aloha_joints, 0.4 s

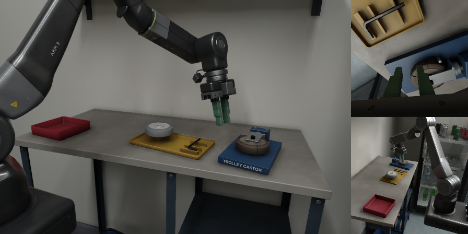R joints 30 44 69 -16 65 92, 510 -402 107, -10 -23 -97, 90 -44 2, 24. Torso joints 432. Base. Camera -221 -540 324, 89 36 -27, 38 -92 2
[0.531, 0.770, 1.207, -0.281, 1.142, 1.611, 0.22, 0.432, 0.000, 0.000, 0.000]

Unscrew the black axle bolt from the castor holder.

[0.614, 0.835, 1.019, -0.163, 1.277, 2.163, 0.22, 0.432, 0.000, 0.000, 0.000]
